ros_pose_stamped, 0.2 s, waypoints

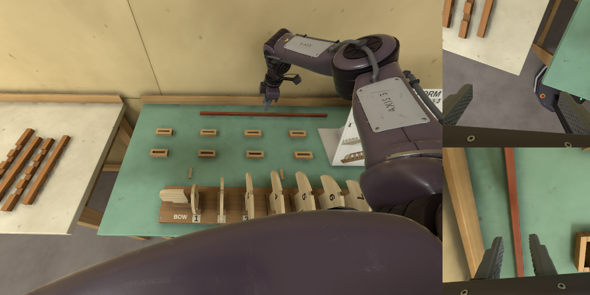R 647 -359 79, 6 -2 -100, -96 27 -7, 32. L 406 484 331, 0 0 -100, 0 -100 0, 110. Base. Head -14 57. Camera 124 -16 647, 52 -13 -84, -25 -97 0
right_pose: {position: {x: 0.6471, y: -0.3590, z: 0.0794}, orientation: {x: -0.604, y: 0.796, z: -0.026, w: 0.020}}
right_gripper: {position: 0.0325}
left_pose: {position: {x: 0.4064, y: 0.4841, z: 0.3308}, orientation: {x: 1.000, y: 0.000, z: -0.001, w: 0.001}}
left_gripper: {position: 0.1100}
base: {forward: 0.0000, left: 0.0000, turn_left: 0.000}
head: {pan: -0.250, tilt: 1.002}

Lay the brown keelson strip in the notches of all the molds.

right_pose: {position: {x: 0.6469, y: -0.3590, z: 0.0577}, orientation: {x: -0.604, y: 0.796, z: -0.029, w: 0.023}}
left_pose: {position: {x: 0.4066, y: 0.4840, z: 0.3308}, orientation: {x: 1.000, y: 0.000, z: -0.001, w: 0.000}}
base: {forward: 0.0000, left: -0.0001, turn_left: 0.000}
head: {pan: -0.249, tilt: 1.001}
